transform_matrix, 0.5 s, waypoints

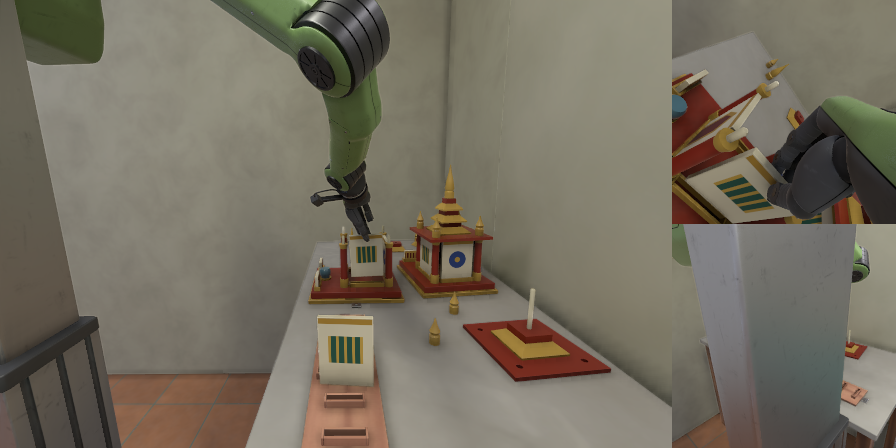R 367 -494 175, 15 -36 -92, 99 5 14, 2, tips 16 36 124, 23 54 126, 7 53 126, -10 37 63. Base. Camera -398 -430 354, 98 1 -19, 1 -100 -3
matrix: 0.004 0.988 0.153 0.367 0.931 0.052 -0.360 -0.494 -0.364 0.144 -0.920 0.175; gripper: 0.002; thumb: 0.016 0.036 0.124; index: 0.023 0.054 0.126; middle: 0.007 0.053 0.126; ring: -0.010 0.037 0.063
base: 0.000 0.000 0.000

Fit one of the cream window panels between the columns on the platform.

matrix: 0.005 0.988 0.154 0.367 0.931 0.052 -0.362 -0.494 -0.365 0.145 -0.919 0.166; gripper: 0.000; thumb: 0.018 0.056 0.116; index: 0.021 0.044 0.122; middle: 0.005 0.043 0.120; ring: -0.010 0.036 0.063
